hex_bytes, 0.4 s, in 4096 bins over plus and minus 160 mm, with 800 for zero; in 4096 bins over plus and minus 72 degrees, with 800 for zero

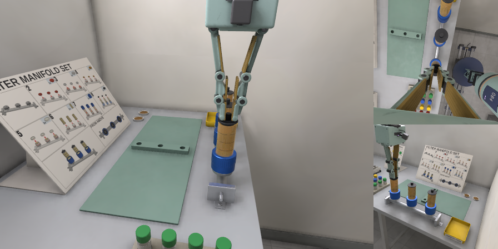R 96 170 446, 0 100 0, 99 0 -14, 13. Camera 389, 1 43 90, 100 -2 0

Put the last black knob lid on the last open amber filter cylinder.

7FF802835800800800F2B
